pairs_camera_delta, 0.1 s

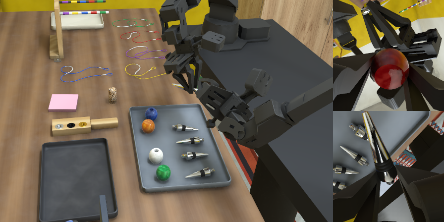R 69 -60 1072, 28 86 43, 46 -52 72, 19. L 95 -62 969, -33 -56 76, -69 -41 -60, 31. Camera 694, 6 -81 -58

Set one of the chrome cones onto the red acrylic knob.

R: position x=+3 y=-15 z=-29 rotation rx=-0.7 ry=+14.8 rz=+12.4 grip=-4 | L: position x=+0 y=+0 z=+0 rotation rx=+0.0 ry=+0.0 rz=+0.1 grip=-4
